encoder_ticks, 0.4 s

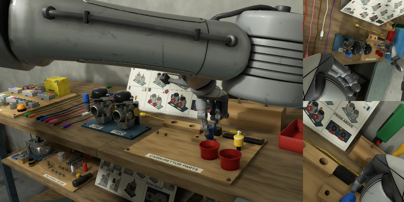R joints 49 64 -53 99 -131 60 -130, 651 -281 876, 0 0 -100, 100 0 0, 17, tips 15 27 134, 16 74 136, 6 47 79, -11 43 71. L joints 52 64 -42 52 -38 112 -129, 576 360 1159, -58 -80 18, -27 39 88, 22, tips 15 -31 134, 25 -69 136, 6 -70 135, -11 -70 131. Torso joints 730. Base. Camera -33 -636 1204, 74 60 -30, 61 -79 -8
2608,2774,1440,3169,561,2728,571,17,15,27,134,16,74,136,6,47,79,-11,43,71,2641,2782,1572,2641,1615,3328,585,22,15,-31,134,25,-69,136,6,-70,135,-11,-70,131,730,0,0,2048

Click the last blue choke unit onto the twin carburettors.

2608,2774,1440,3169,561,2728,571,9,16,32,134,17,67,136,6,47,79,-10,44,71,2641,2782,1572,2641,1615,3328,585,22,15,-32,135,25,-69,136,6,-70,135,-11,-70,131,730,0,0,2048
